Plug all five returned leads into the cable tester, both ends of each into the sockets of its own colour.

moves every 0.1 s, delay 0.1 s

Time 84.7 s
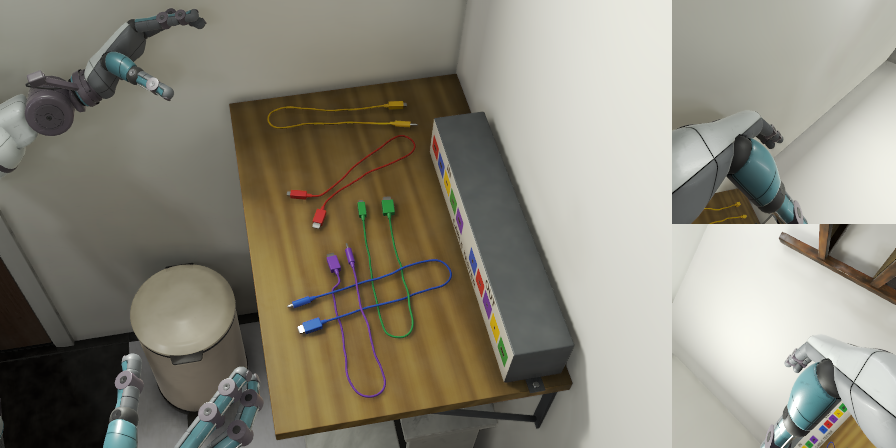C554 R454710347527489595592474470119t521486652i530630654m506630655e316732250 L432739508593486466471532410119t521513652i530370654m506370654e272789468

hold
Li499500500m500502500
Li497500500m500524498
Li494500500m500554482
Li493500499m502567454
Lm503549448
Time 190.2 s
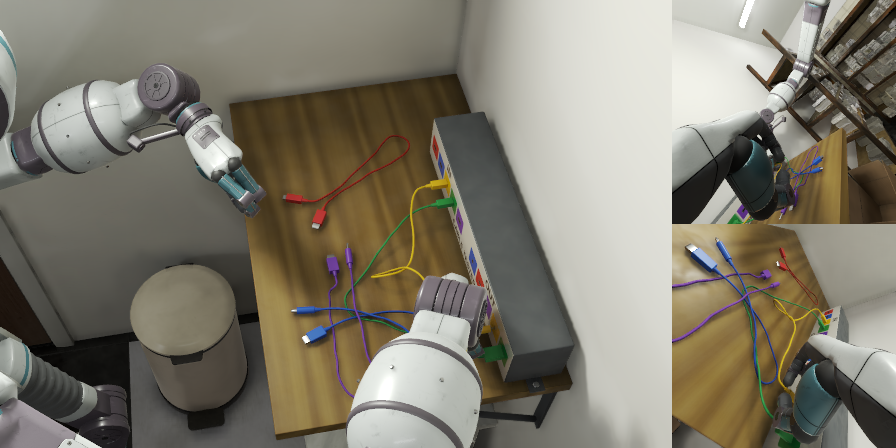C554 R550794402546588489486520597004t525541633i527576636m509554590e485712285 L462775452549576458462563568006t524461633i526423635m509445593e325788483

R499504502i501495500m500500501
R499504502t500504500i501495500
Rt500503500i500495500
Rt500503500i500495500
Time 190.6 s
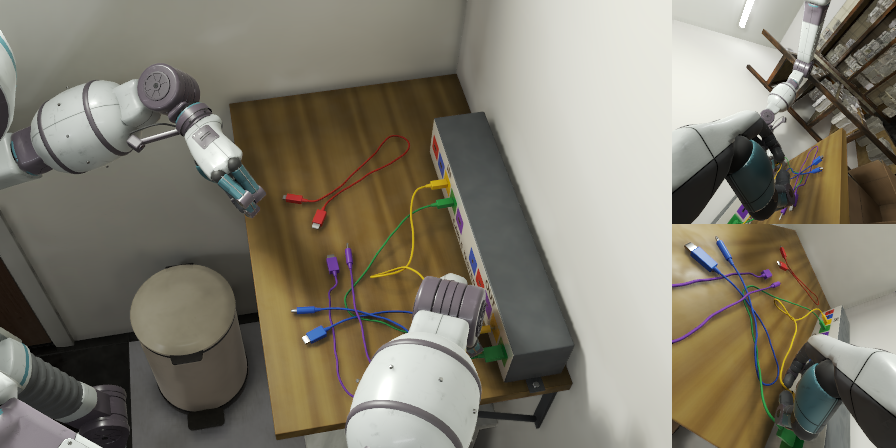C554 R550795402546588489486520597000t524545633i527571636m509554593e485712285 L462775452549576458462563568006t524461633i526423635m509445593e325788483

R500499500t501503498i501496498
R500497499t502511494i503489493m500500497
R501496498t503519489i504482488m500499496
R503497498t503520489i503481488
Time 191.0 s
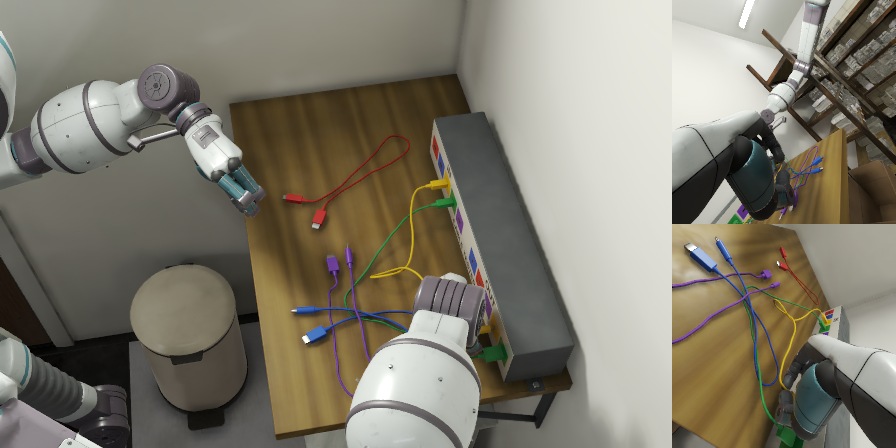C554 R550794402546588489486520597000t524546633i528568635m509554592e485712285 L462775452549576458462563568006t524461633i526423635m509445593e325788483

R505499500m500500496
R506499501m500500496
R507500502m500500496
R509500502m500500496
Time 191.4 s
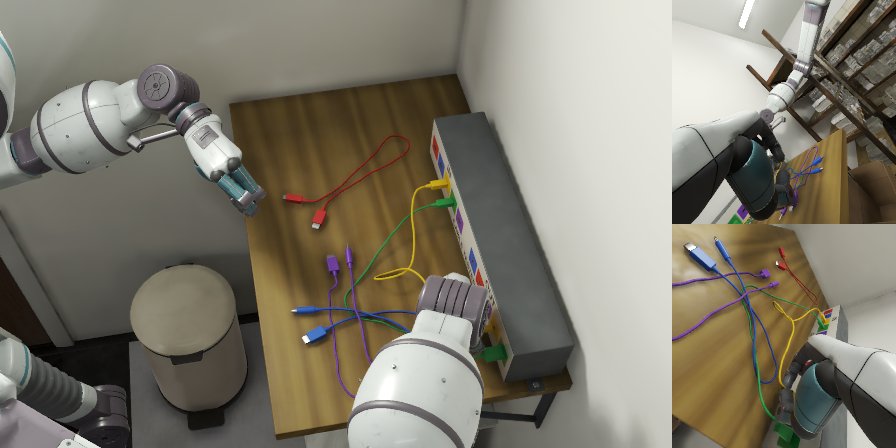C554 R551794402546588489486519597000t524548632i528566634m509554587e485712285 L461775452549576458462563568006t524461633i526423635m509445593e325788483

R510500502
R511500501m500500496
R513499501
Rm500501497
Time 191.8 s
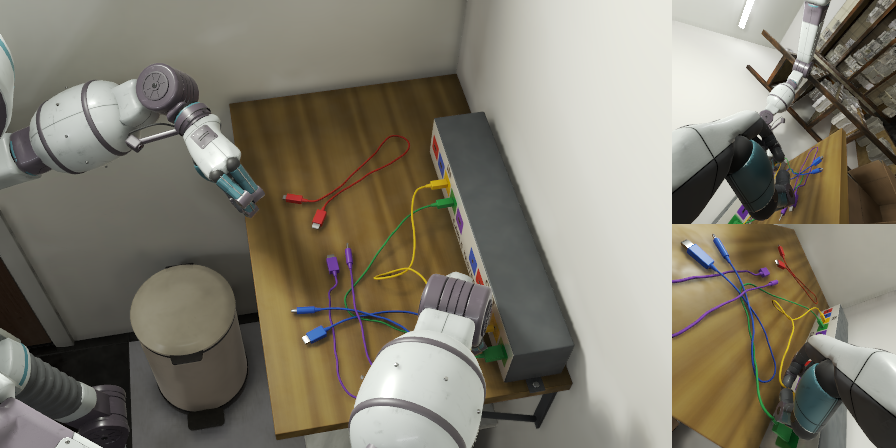C554 R552794402546588489486520597000t525548632i528566634m509554582e486712286 L461775452550576458462563568006t524461633i526423635m509445593e325788483

R509498501
hold
Rm500501499
R508499501 L503501500500499501500t500502500i500498500
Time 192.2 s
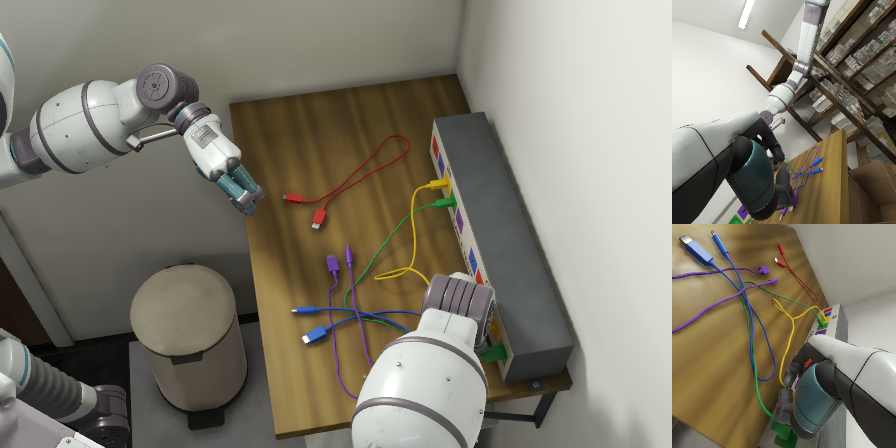C554 R553794402546588489486520597000t526548632i528566634m509555580e486712286 L461775452550576458462563568006t524461633i526423635m509445593e325788483

R504500500t501513494i502489493m500500502 L508502500499495505500
R500500499t499501499i499501498m500498508 L514504500498490509500
R499500499t498493501i497509500m500500510 L522506500498485515500e516508496
R498499499t498492502i495510501m500500508 L526507499498482519500e526511495
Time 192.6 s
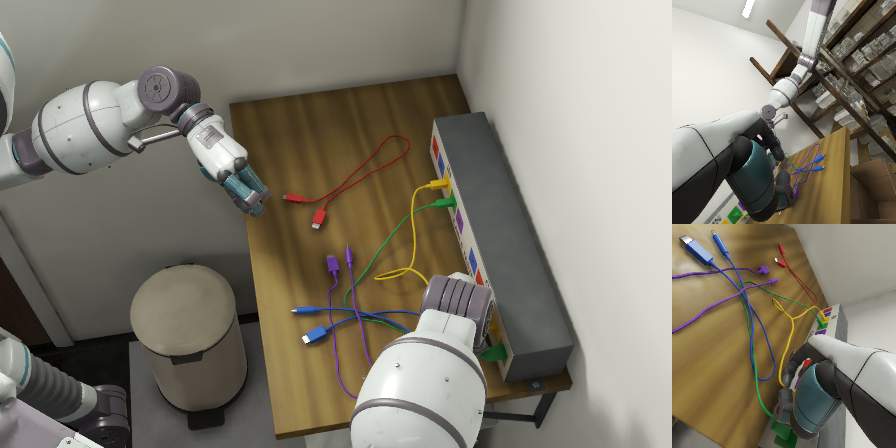C554 R553794402547588489486520597000t526547632i530568634m509554584e486712286 L465776452546580461450560563009t524462633i526421635m509445593e328789482

R498496500t499492502i498509501m500500507 L530508499499479521500e536514493
R497492499t500496501i499504501 L531509499501477522500e545516490
R495488495t500499500i500501500 L533510498503476523500e554517485
R495483489t500501500i500499500 L535510498506476522500e561515482
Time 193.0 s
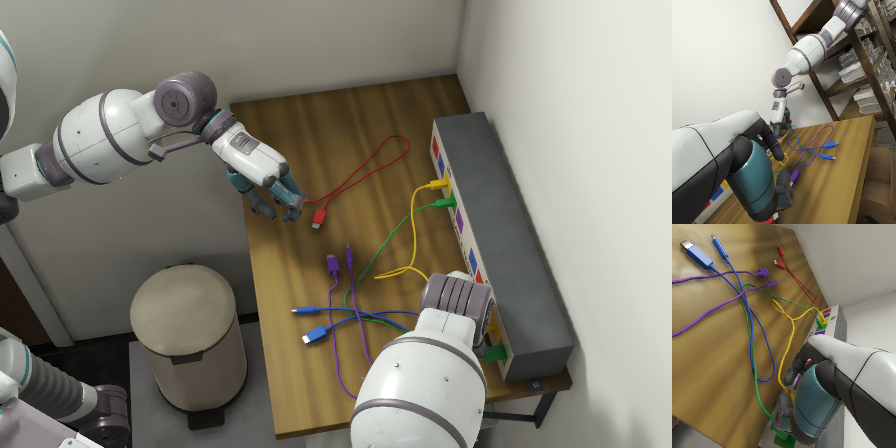C554 R552792402546588489486520597006t524539633i526578635m509554592e486712285 L475780452532590471422542546009t524462633i526421635m509445593e340794480

R499480478 L536511498509475519500e562512478
R503483466i500499500 L535514498512473517500e559509478
R509486459 L535515497513472513500e553503491
R514488456 L534514496514472509500e547500493
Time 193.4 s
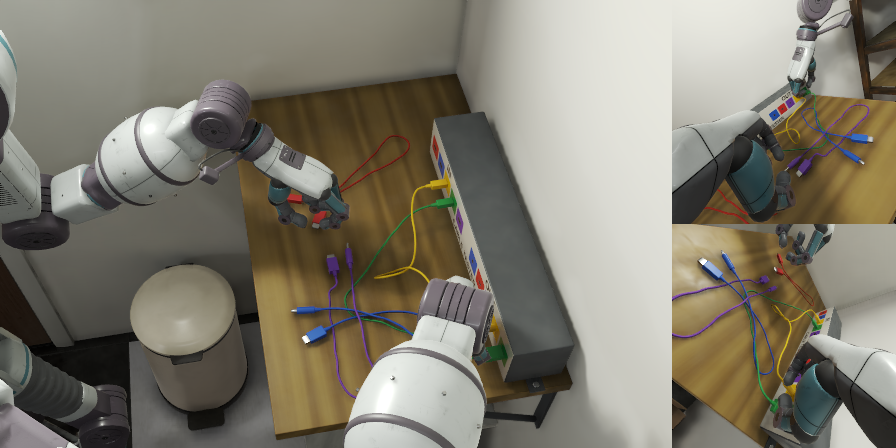C554 R551785393546588489486520597005t524540633i526577635m509554593e482707277 L489787452511599489402513517009t524463633i526421635m509445593e365799471

R516492456 L528513498512477506500e536498496
R517494457 L520510498509483503500e525497502
R516495461 L510505500505490500500e513497506
R513498467 L503502500
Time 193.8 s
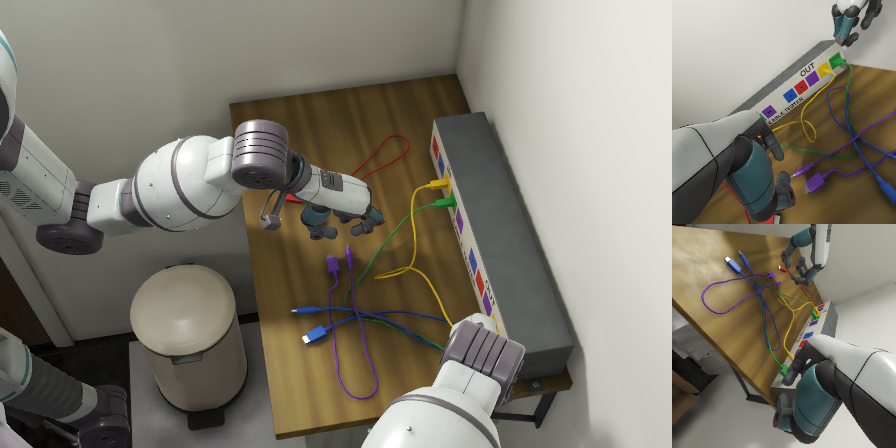C554 R557781375546588489486519597005t524540633i526577635m509554593e476704266 L500792452502600508401503485009t524463633i526421635m509445593e381798470

R511498476
R508497483e495495493
R504499491
hold
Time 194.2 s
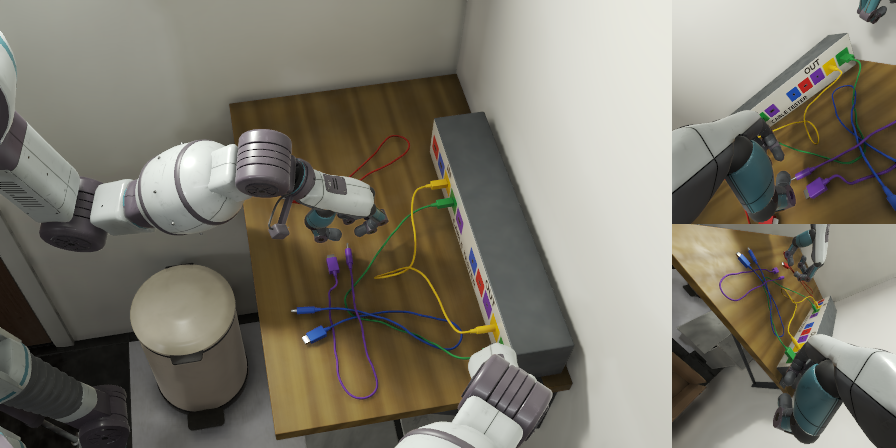C554 R560781364546588489485519597005t524540633i526577635m509554593e472703262 L501792452503600509402504482009t524463633i526421635m509445593e381798470

R500501500
hold
L499500499502500501500t500501500i500499500
L495503492509499502500t500503500i499497500
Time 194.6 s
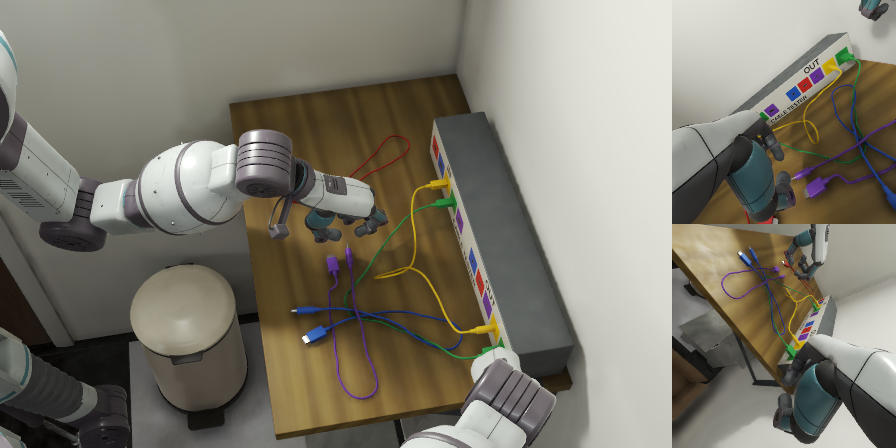C554 R561780363546588489486519597005t524540633i526577635m509554593e472702261 L501792452502600510402504482009t524463633i526421635m509445593e381798470

L491508484516498503500
L489513479520498504500
L489516479520498504500
L491516484513499503500
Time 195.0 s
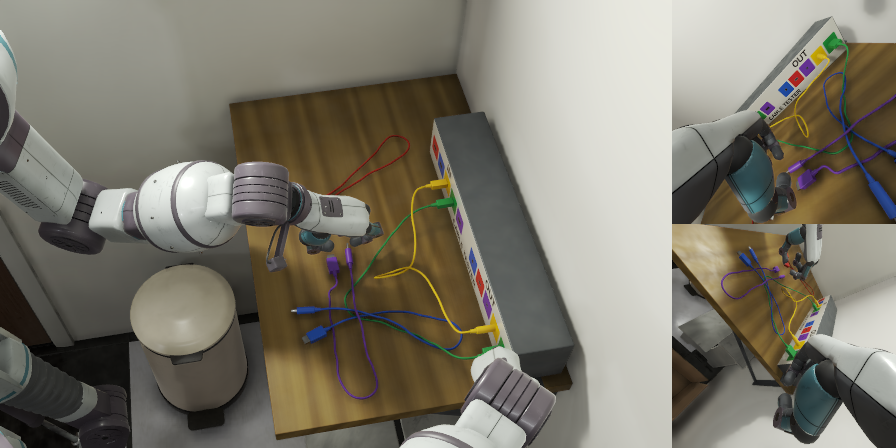C554 R561781363546588489486520597005t524540633i526577635m509554593e472702261 L497795447499596528402504481013t524465633i526418635m509445593e382798469

L494516490
L497513496501500500500
L497510498
L495505498
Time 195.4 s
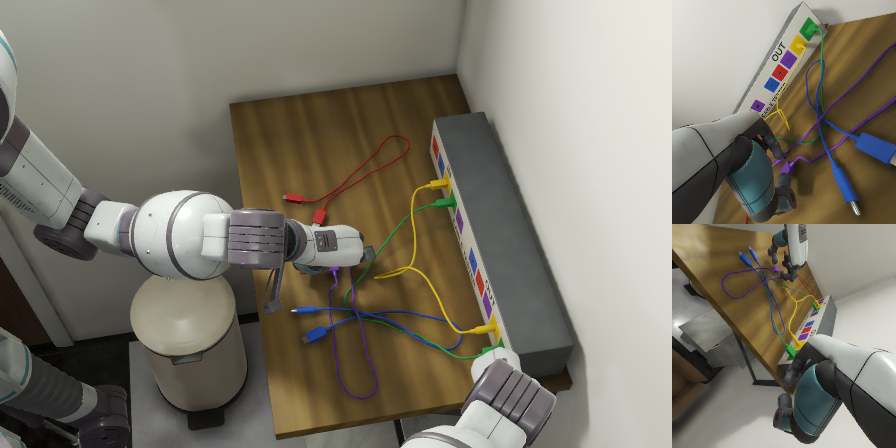C554 R561780363546588489486520597005t524540633i526577635m509554593e472702261 L494802443496592539402505480013t524465633i526418635m509445593e380799467

L492502498
L490500498
L489500498
L489500498
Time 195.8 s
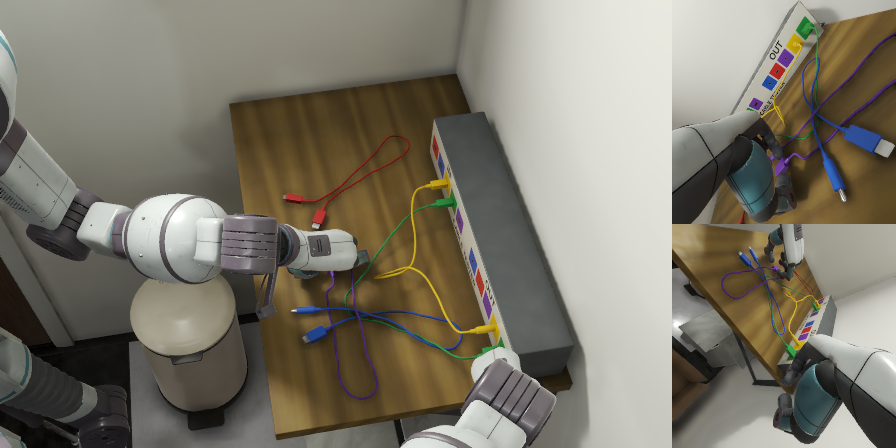C554 R561781363546588489486519597005t524540633i526577635m509554593e472702261 L491803442497592540402505480013t524465633i526418635m509445593e377799467

L490501498
L496503499e497500503
L501505500e500499503
L503504501
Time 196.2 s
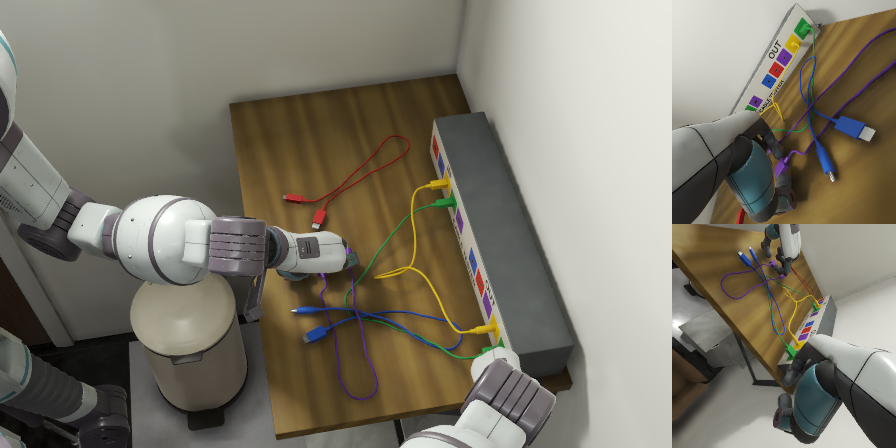C554 R561780363546588489486519597005t524540633i526577635m509554593e472702261 L488803442497592539402505480013t524465633i526418635m509445593e374799468

hold
hold
hold
L499500501t500499501i500502500
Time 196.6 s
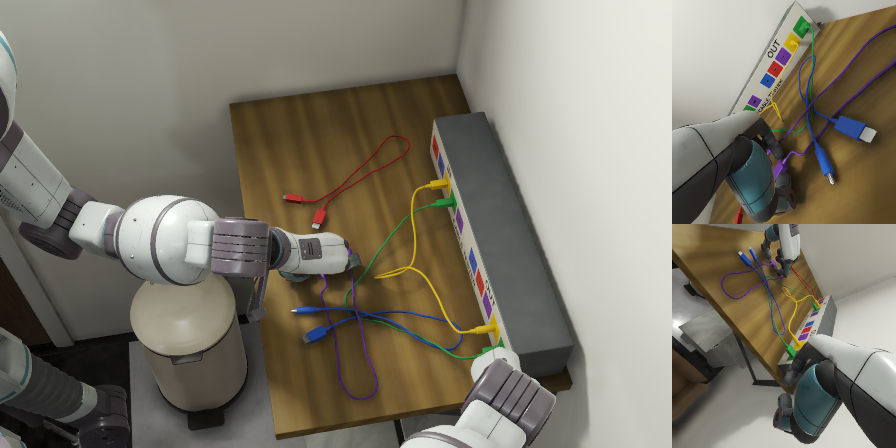C554 R561781363546588489486519597005t524540633i526577635m509554593e472702261 L488804442497592539402505480013t524465633i526418635m509445593e374799468

L499499503t501495500i501505500
L499501502t500495500
L500502501t500497500i501505500
L500502500t500499500i501505500
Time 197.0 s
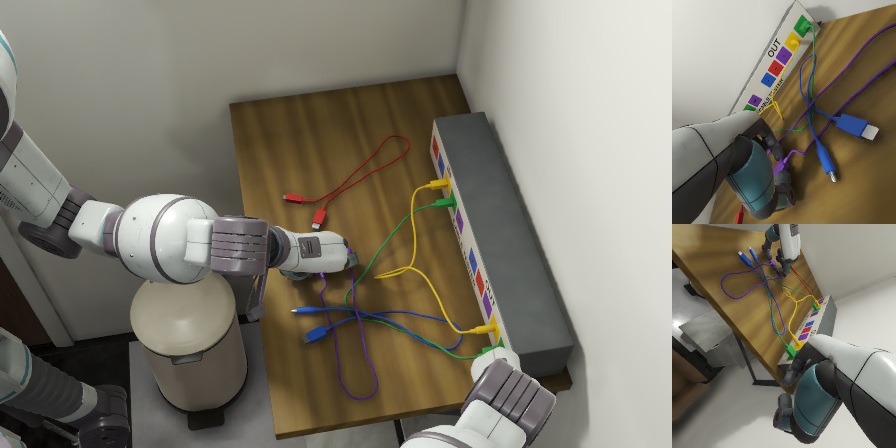C554 R561780363546588489486520597005t524540633i526577635m509554593e472702261 L488804443497592539402505480007t524461633i526422635m509445593e374799469

Lt500499500i500505500
Lt500502499i500501499
L499501500t501497498i501504498m500500497
L500493501t501493496i501508496m500501496
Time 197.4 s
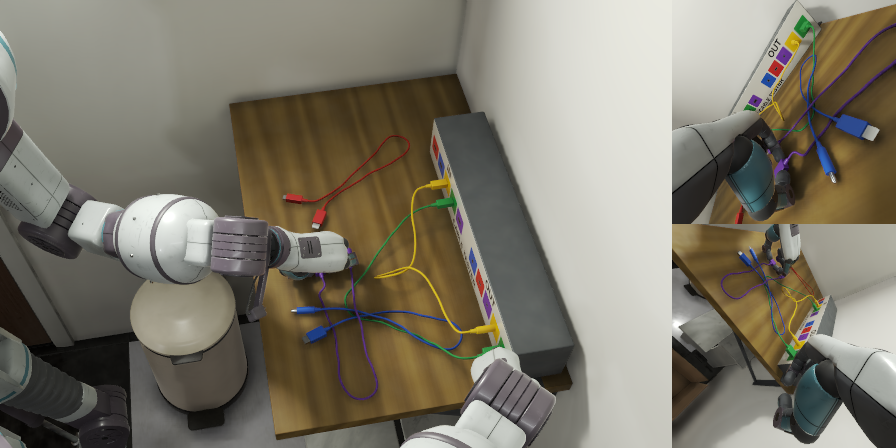C554 R561781363546588489486519597005t524540633i526577635m509554593e472702261 L488804443497592539402505480006t524461632i527425635m509445593e374799469

L501484503499501501500t501491496i501509496
L504478508497506505500t501493498i501506498m500500496
L506479512493513511500t501496499i501503499m500500496
L510479518489520515500t501495499i501504499m500500496
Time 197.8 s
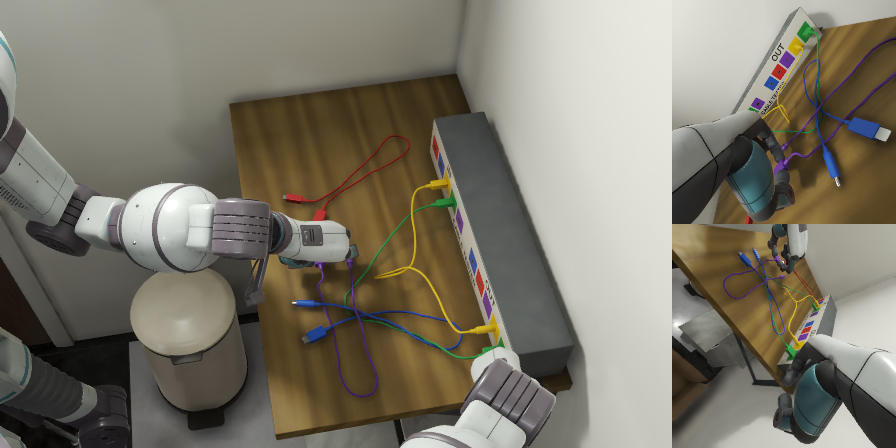C554 R561780363546588489486519597005t524540633i526577635m509554593e472702261 L489798444495593537401500486004t524461632i527427634m509446588e377799469

L513479522486525515500t501494498i501505498m500500496
L517481526484529513500t501493498i501506498m500500496
L520483528483530509500t501492497i501507497m500500496
L527485526484531503500t501491496i501508496m500500496
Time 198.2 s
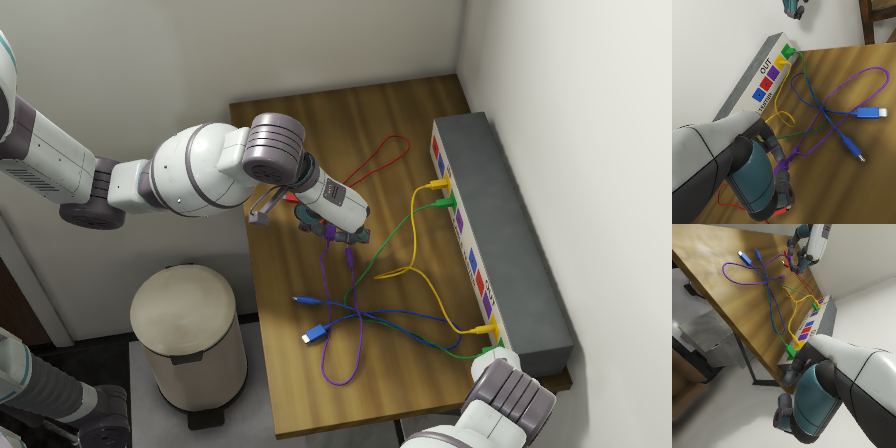C554 R561780363546588489486519597005t524540633i526577635m509554593e472702261 L495790453486596523405481525004t524460633i527427635m509446583e389794479

L534487522486532496500t501490496i501509496m500499497
L538490513490531489500t502490496
L539494505495529483500t502489496i502510496m500499499
L537498497500528478500e503496508
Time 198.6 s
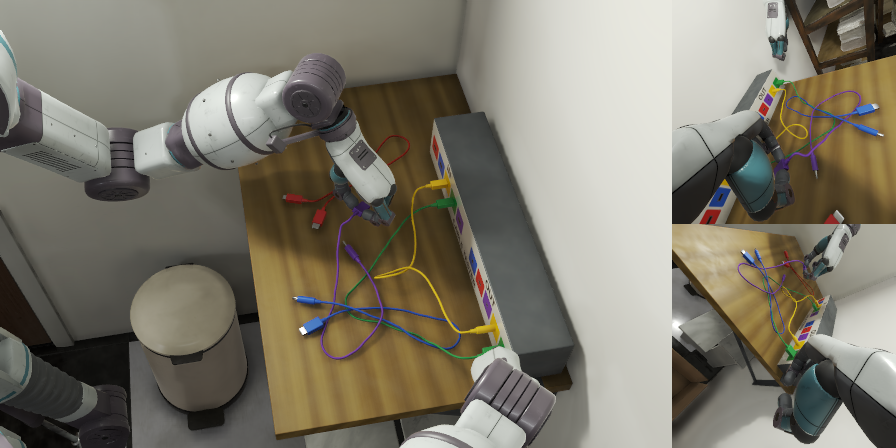C554 R561781363546588489486520597005t524540633i526577635m509554593e472702261 L509785459501600510425494566004t524460633i527427635m509445579e398788490

L534500494504526476500e498498505
L531502493507524475500e495499505
L529504495509523474500e494498507
L526508497511522475500e493499508
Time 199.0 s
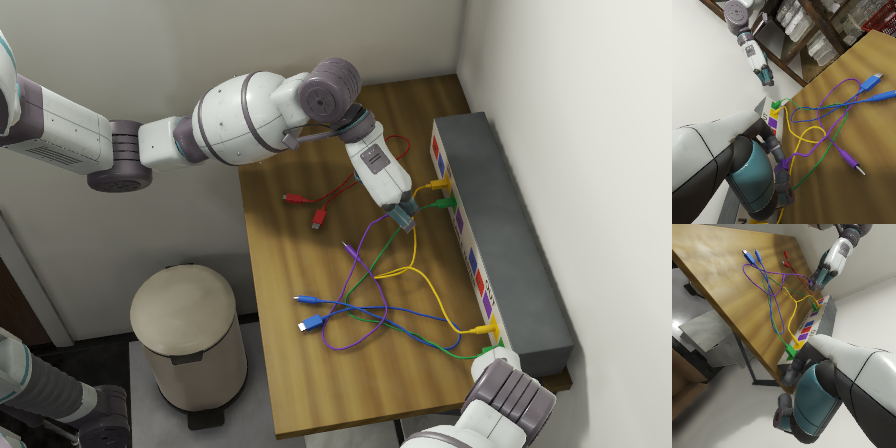C554 R561780363546588489486519597005t524540633i526577635m509554593e472702261 L526785456541591509459510591004t524460633i528427635m509444579e399786494

L524509499511520478500e495498509
L523510499509515483500e501497505
L522511500506509490500
L519511501503504495500
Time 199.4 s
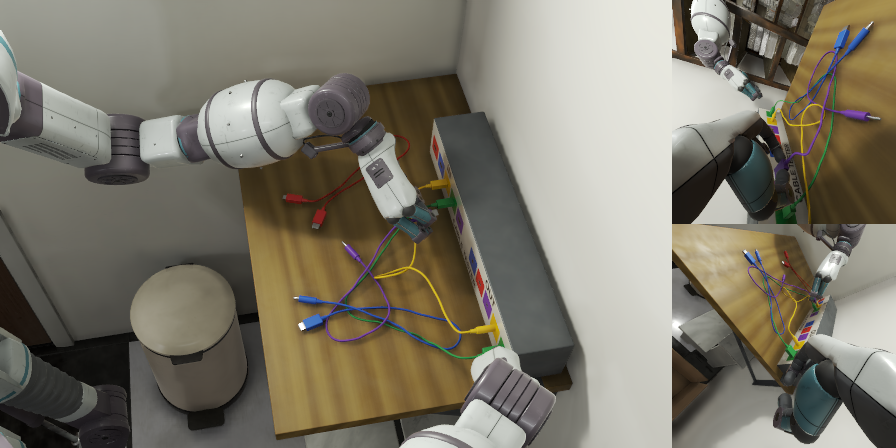C554 R561780363546588489486520597005t524540633i526577635m509554593e472702261 L536788456563578507481506598004t524460633i528427635m509444579e398785496

L514509501
L507506501t502492497i501507497
Lt502495498i500504498m500500499
hold
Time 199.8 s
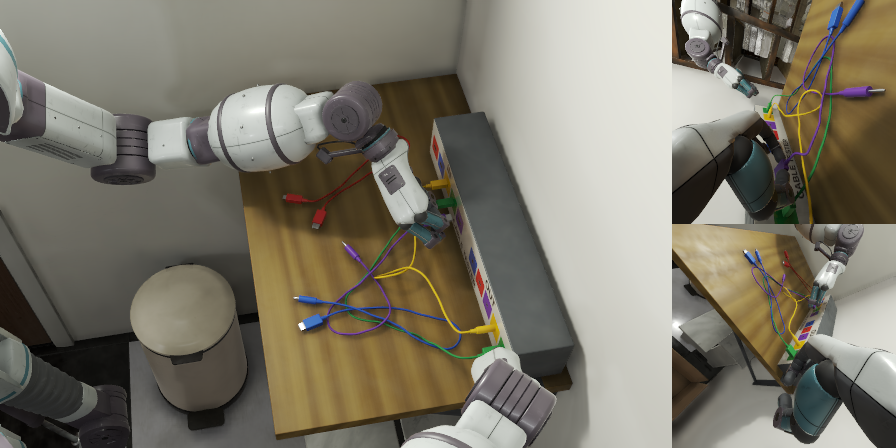C554 R561781363546588489486520597005t524540633i526577635m509554593e472702261 L541791456565576507483505598004t524460633i527427635m509444579e401784496

hold
hold
L502501500500501504500
L504501500499502509500
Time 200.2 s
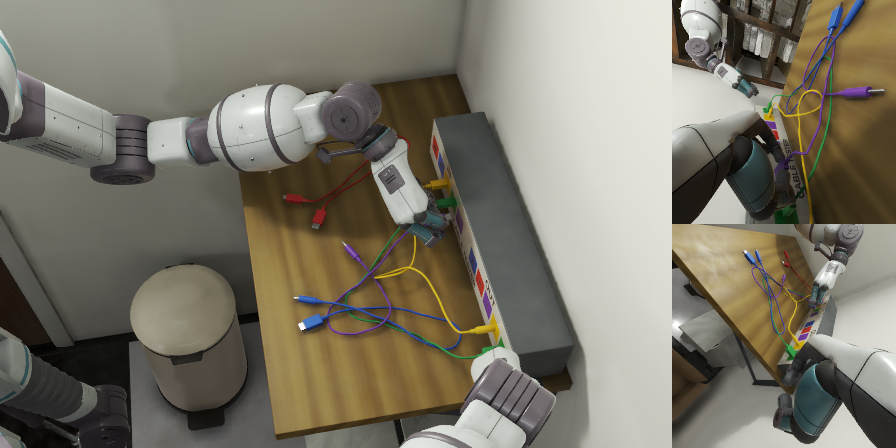C554 R561780363546588489486520597005t524540633i526577635m509554593e472702261 L541792456564577507483505598004t525460633i527426635m509444578e402784496

L505501501499503511500i501506498
L504502501499503512500i501505498
R500501500 L503502501499502512500
L504500501499502512500
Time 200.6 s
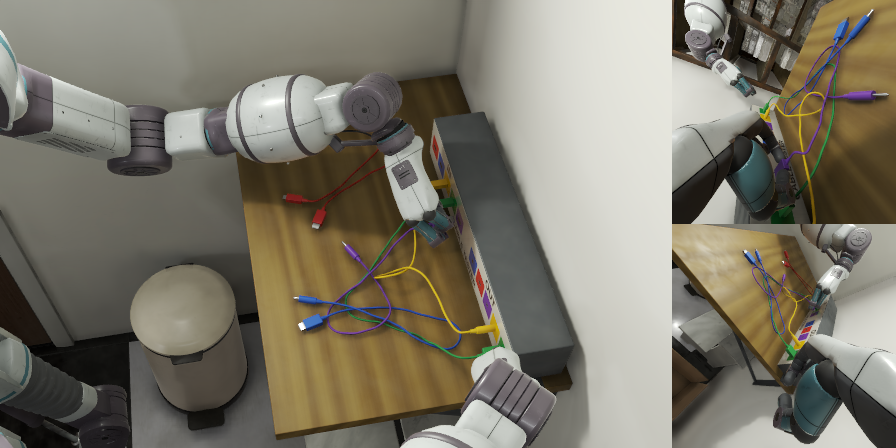C554 R561781363546588489486520597005t524540633i526577635m509554593e472702261 L542792457551586504486504599004t525460633i527426635m509444578e412779497

L504501500499502512500
L504501501499502511500
L504501501
L504501501500501502500
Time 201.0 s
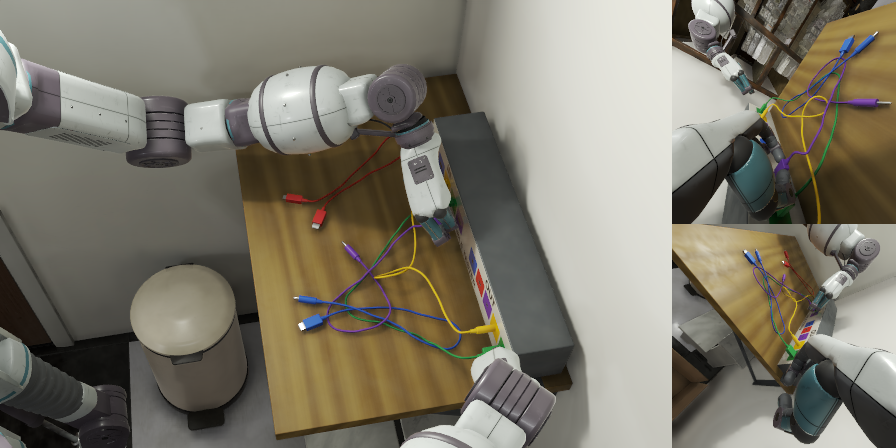C554 R561781363546588489486520597005t524540633i526577635m509554593e472702261 L543793457538592502488503599004t525460633i527426635m509444578e420774497

L503501500
L504500501
L504500501
L503500500
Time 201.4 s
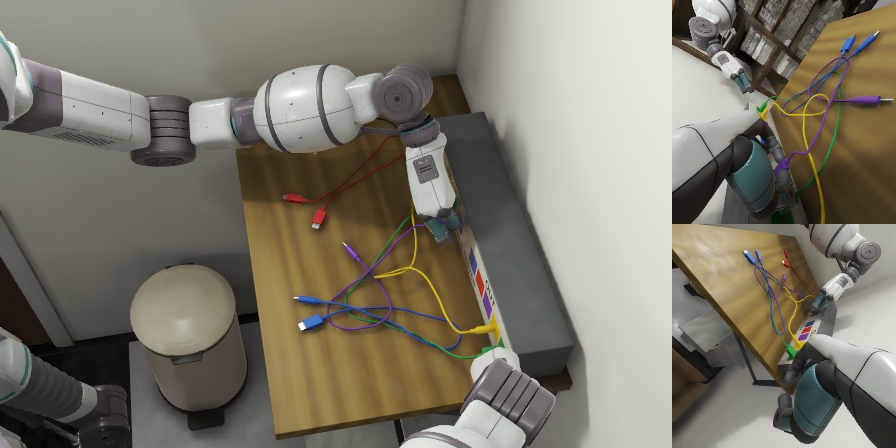C554 R561781363546588489486520597005t524540633i526577635m509554593e472702261 L544793457538593502489503599004t525460633i527426635m509444578e421774497

L502500500
Lt501494498i501506498m500500501
Lt500492497i501507497
Lt500495498i501505498
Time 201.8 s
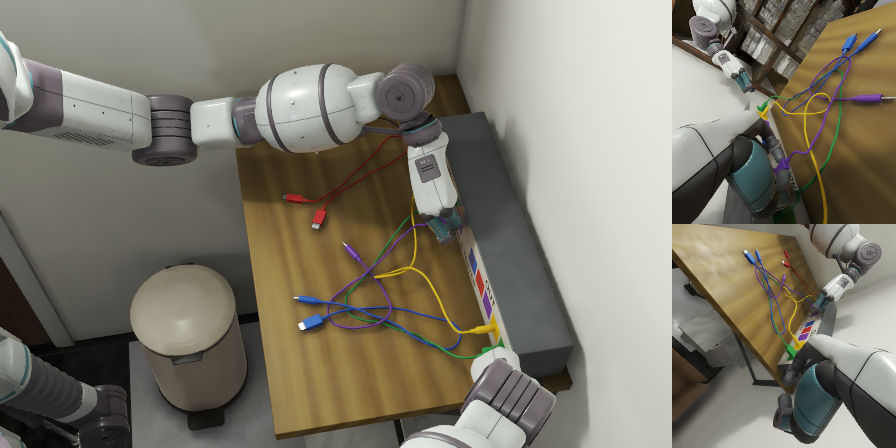C554 R561781363546588489486520597005t524540633i526577635m509554593e472702261 L545793457538592502489503599004t525460633i527427635m509444578e422774497

hold
Lt500494498
Lt500495498
Li500505498
Lt500494497i500506497
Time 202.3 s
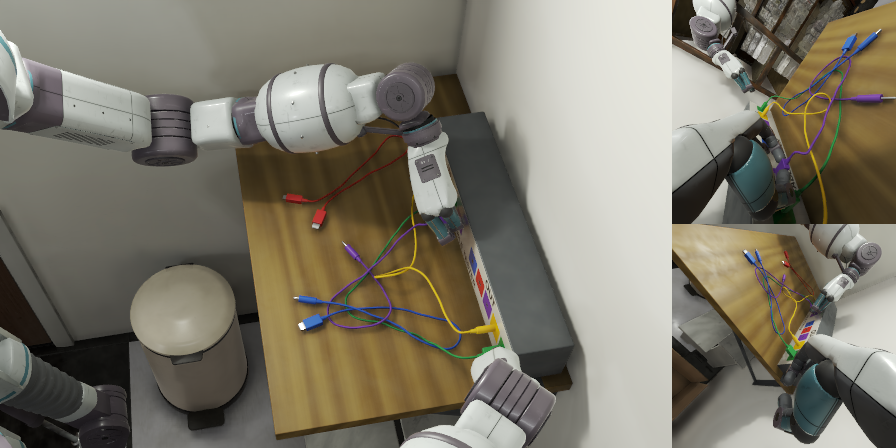C554 R561781363546588489486520597005t524540633i526577635m509554593e472702261 L545793457538592502489503599004t525460633i527427635m509444579e421774497

L500500500t500491496i501508496
L500500501500499500500t501490496i502509496
L501500500500499499500
Lt501490496
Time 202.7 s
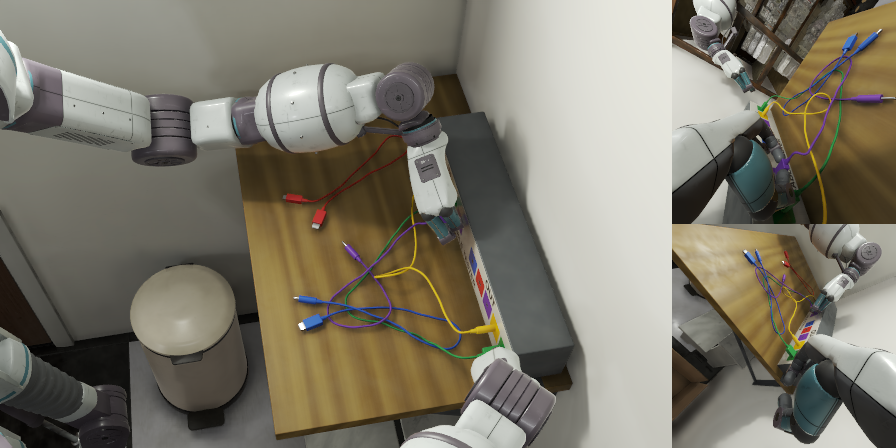C554 R561781363546588489486519597005t524540633i526577635m509554593e472702261 L545793457538592502488503599004t525460633i527427635m509444579e421774497

L502500500500500499500
L502501501500500499500t501488495i502511495
L502501500500500499500t501486494i502513494
L503501500t501484493i502515493
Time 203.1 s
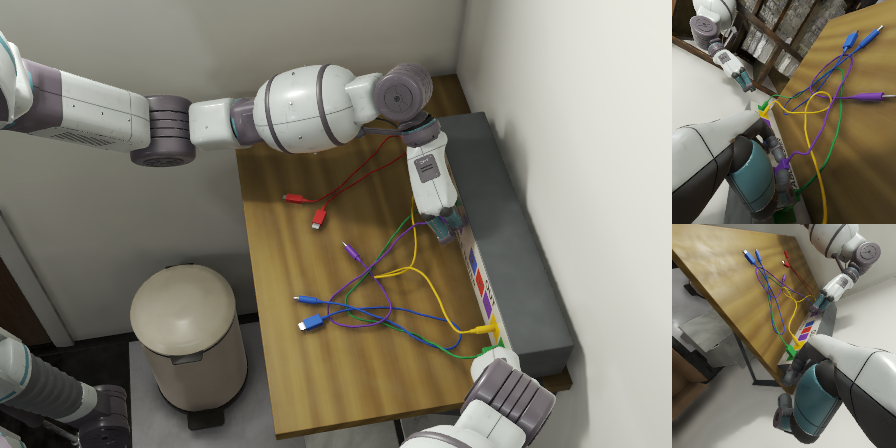C554 R561780363546588489486520597005t524540633i526577635m509554593e472702261 L545793457540592502488503599004t525460633i528427635m509444579e421774497

L503501500500500499500t502482492i502516491
Lt502480490i503518489
Lt502479490i504519489
hold
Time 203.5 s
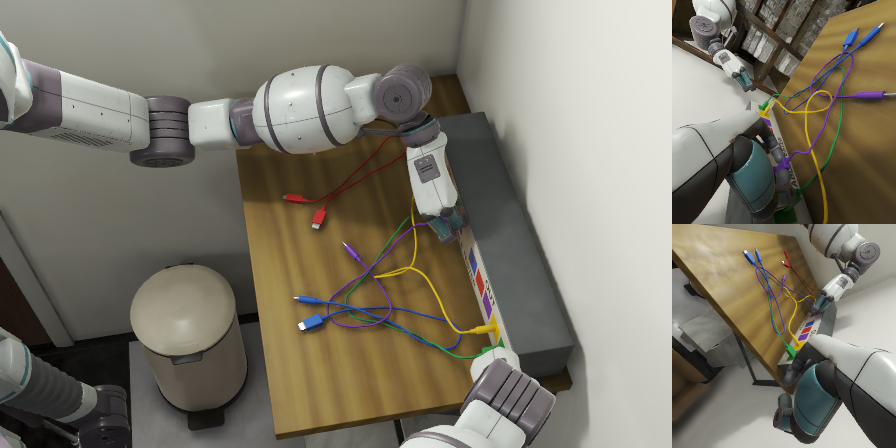C554 R561780363546588489486520597005t524540633i526577635m509554593e472702261 L546793457541591502488503599004t525460633i527427636m509444579e421774497

hold
hold
hold
hold
L501502500501499497500
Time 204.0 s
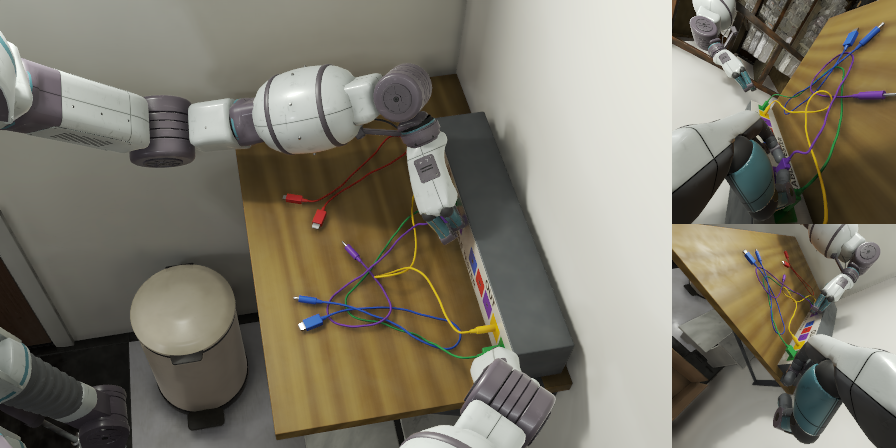C554 R561780363546588489486520597005t524540633i526577635m509554593e472702261 L546793457541591502488503599004t525460633i527427636m509444579e421774497

L500502499502499493500e488508497
L499502499502499492500
L500502499502500494500
L501502500500500496500
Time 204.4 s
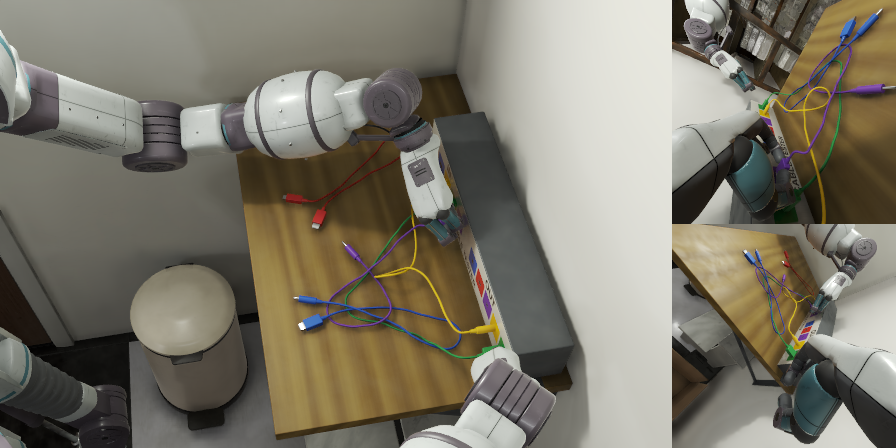C554 R561780363546588489486519597005t524540633i526577635m509554593e472702261 L546793457548588505486502599004t525460633i527427636m509444579e417777496

L502502501499500497500
L503501501
L504501500501500500500
hold
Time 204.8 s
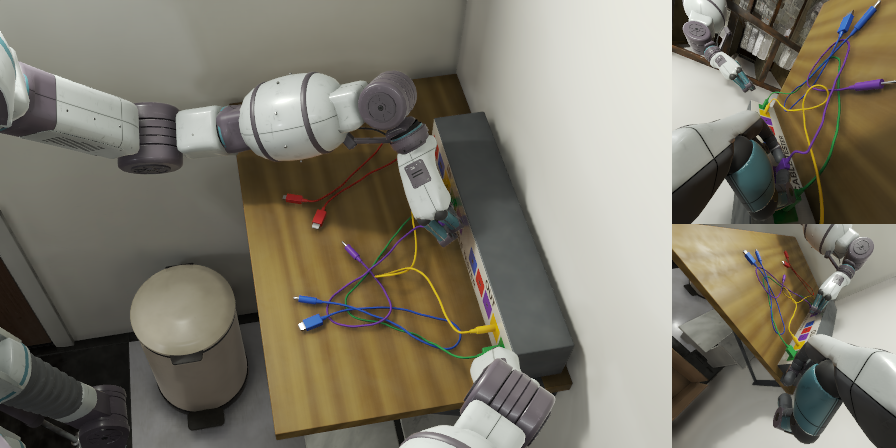C554 R561780363546588489486519597005t524540633i526577635m509554593e472702261 L546794457551586504486503599004t525460633i527427636m509444579e415778496

L504501501
L504501501
hold
hold
L502500500t500489495i502510495
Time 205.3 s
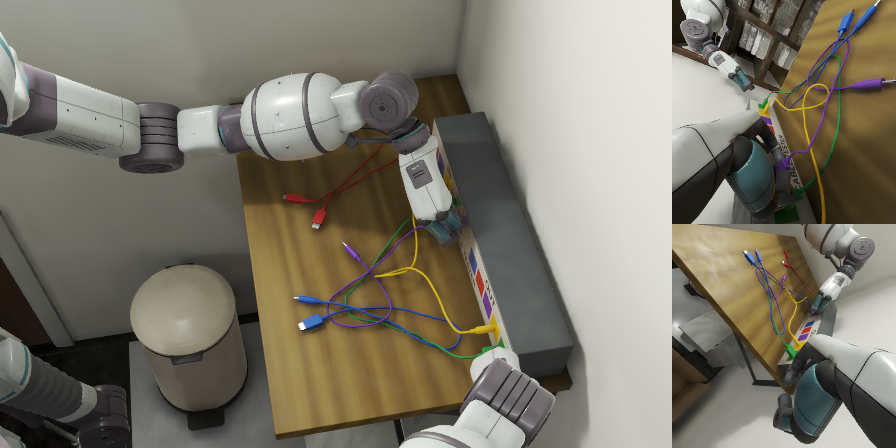C554 R561780363546588489486520597005t524540633i526577635m509554593e472702261 L546794457551586505486502599004t525460633i527427636m509444579e415777496

L500499500t499500500i500501500
Lt500501500i500499500
L499500500
L497500499503499502500t500501500i500499500
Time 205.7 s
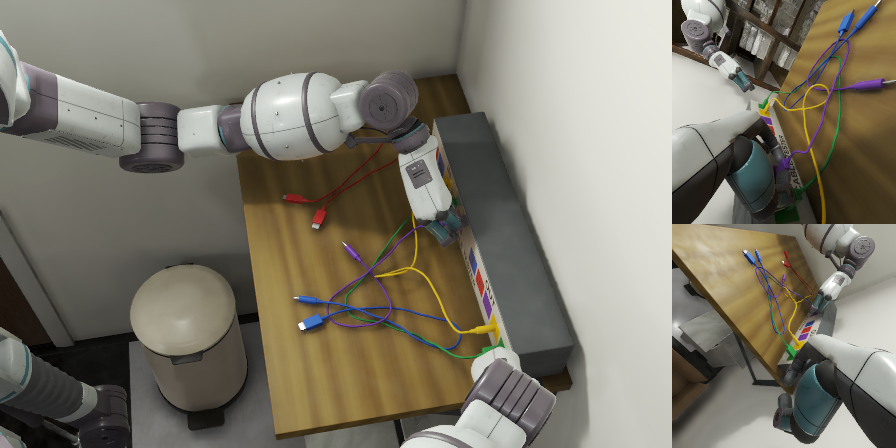C554 R561781363546588489486519597005t524540633i526577635m509554593e472702261 L546793457551586505486502599006t525461634i527426636m509444579e415777496

L493502498507499504500t500501500
L491502498510499506500t500504499i499496499
L489503498511498507500t501504499
L491502498510498506500
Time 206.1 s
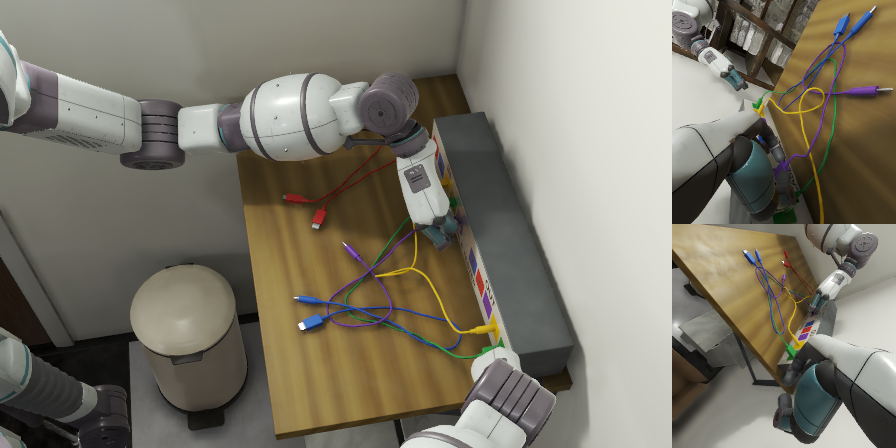C554 R561781363546588489486520597005t524540633i526577635m509554593e472702261 L544794457547588513485493599008t525463633i527424636m509444579e416776498

L493502499507499505500t500499500i500498500m500501506
L497501500504499503500i500499500m500502509
L499500500t499497501m500502509
L500500499500500500500m500500507
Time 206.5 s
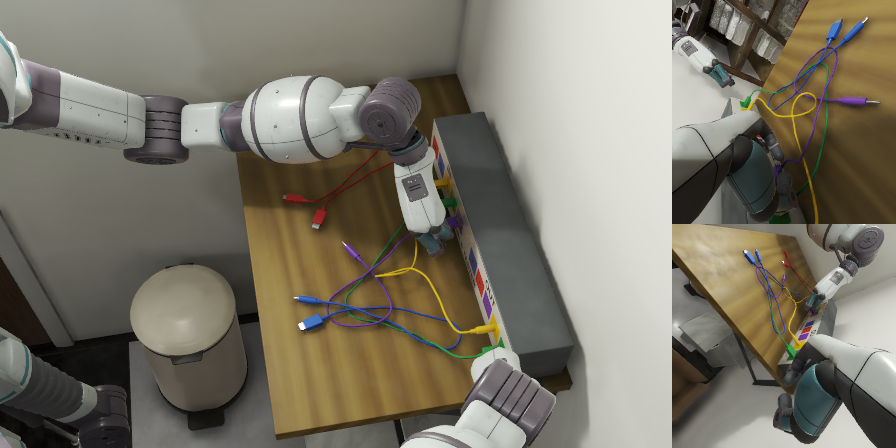C554 R561781363546588489486520597005t524540633i526577635m509554593e472702261 L540795457540588524484481597011t525464633i526421635m509446584e418774499

Lt499499500m500499505
Li500502500m500499504
L500501499500501500500t499496500i500505500
L499503498
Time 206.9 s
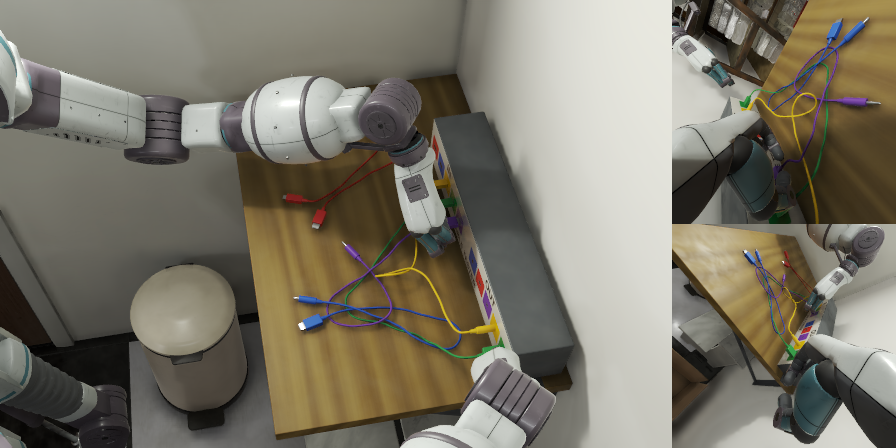C554 R561781363546588489486520597005t524540633i526577635m509554593e472702261 L540795457540588524484481597009t524463633i526421635m509446592e418775498

Lt500496500i501505500
L500501499t500497500i500505500
Lt500497500i500505500
L501499500t500497500i501505500
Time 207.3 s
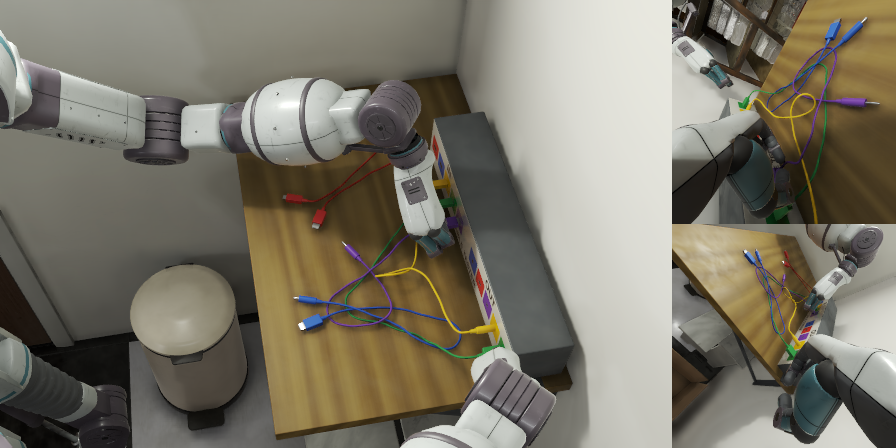C554 R561781363546588489486520597005t524540633i526577635m509554593e472702261 L540795456541588524485481597002t524458633i527427635m509446593e418775498

L502498501t500496500i501505500
L504497502t500496500i501505500
L505498502t500496500i500504500
L506499502t500496498i501504498
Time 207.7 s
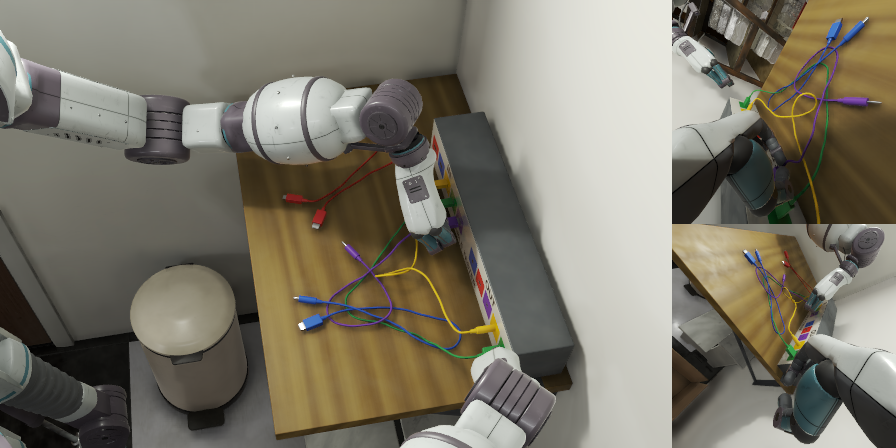C554 R561780363546588489486520597005t524540633i526577635m509554593e472702261 L541795457541588524485481597000t525455634i528433636m509446593e419774498

L508500502t500488494i502512493m500500497
L509501502t501481489i504518488m500501496
L509501501t501480488i504519487
L508500502t501480489m500500496
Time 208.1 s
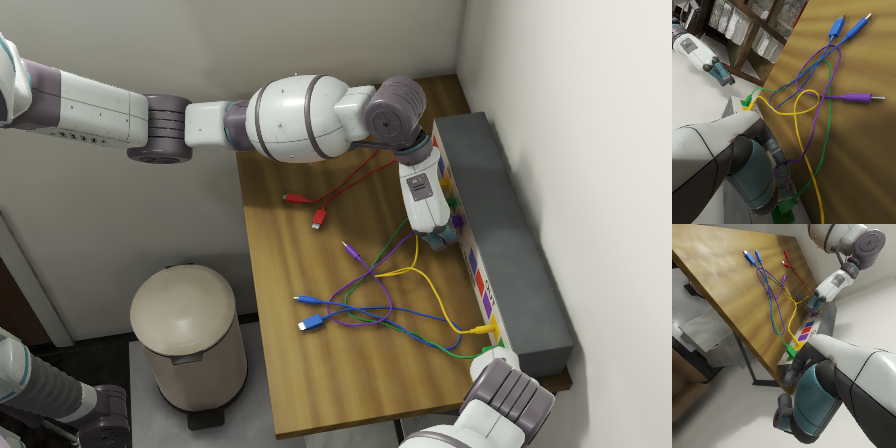C554 R561780363546588489486520597005t524540633i526577635m509554593e472702261 L542795457540588523485481597000t527453633i528434635m509446590e420774498

L508500502i504518488m500500496
Lm500500496
Lm500500496
hold
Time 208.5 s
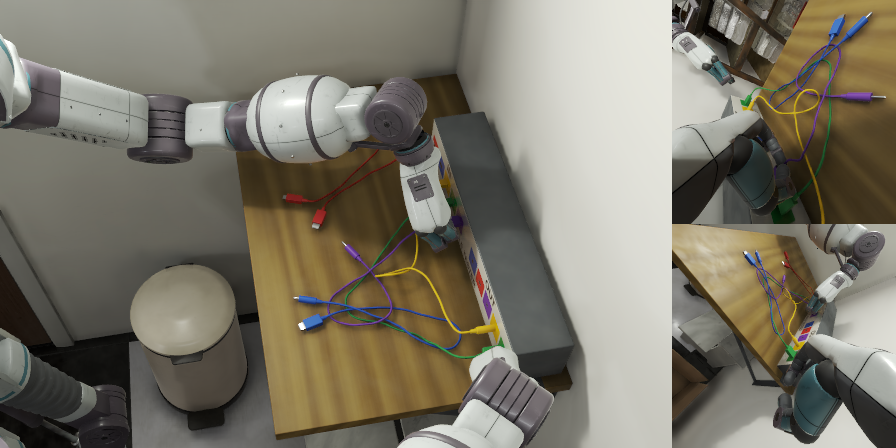C554 R561780363546588489486520597005t524540633i526577635m509554593e472702261 L543795457541588523485481597000t527453632i528434635m509446586e421774498

Lt500481490m500500497
L503500501t499488494i502511493m500500501
L499499500t498500498i500497498m500500506e499502498
L498499500t497509501i498488500m500500508
